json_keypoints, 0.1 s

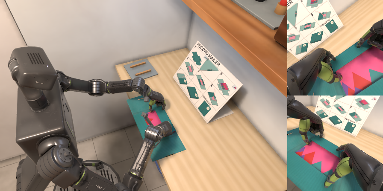R 526 -44 25, -6 37 -93, 98 22 2, 79, tips 15 -19 120, 17 107 123, 6 43 74, -10 40 66, -22 39 60. L 564 90 31, -4 -15 -99, -99 10 2, 36, tips 15 -11 125, 15 -81 126, 6 -44 75, -10 -40 66, -22 -39 60. Base. Camera 226 -638 1062, 22 63 -75, 94 -34 -1
{"right": {"points": [533.6, -87.9, 136.0, 477.7, -54.3, 23.7, 574.4, -32.8, 25.7], "thumb": [15.1, -18.6, 120.3], "index": [16.9, 107.5, 122.6], "middle": [6.3, 43.3, 74.3], "ring": [-9.7, 40.1, 66.2], "little": [-21.6, 39.1, 59.6]}, "left": {"points": [568.7, 108.1, 149.9, 536.3, 92.7, 32.0, 592.3, 87.2, 30.8], "thumb": [14.7, -11.1, 124.7], "index": [15.3, -81.3, 125.8], "middle": [6.3, -43.6, 74.7], "ring": [-9.9, -40.3, 66.5], "little": [-21.6, -39.0, 59.9]}, "base": [0.0, 0.0, 0.000]}

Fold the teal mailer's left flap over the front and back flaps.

{"right": {"points": [533.8, -87.8, 135.3, 478.2, -54.2, 23.1, 574.3, -32.8, 25.0], "thumb": [14.9, -17.8, 121.2], "index": [16.7, 107.2, 122.6], "middle": [6.3, 43.3, 74.4], "ring": [-9.8, 40.1, 66.3], "little": [-21.4, 39.2, 59.6]}, "left": {"points": [571.9, 108.2, 146.9, 539.3, 92.9, 29.0, 595.3, 87.3, 27.7], "thumb": [15.5, -11.1, 124.9], "index": [15.3, -82.1, 125.8], "middle": [6.3, -43.6, 74.8], "ring": [-10.0, -40.3, 66.5], "little": [-21.4, -39.1, 60.0]}}
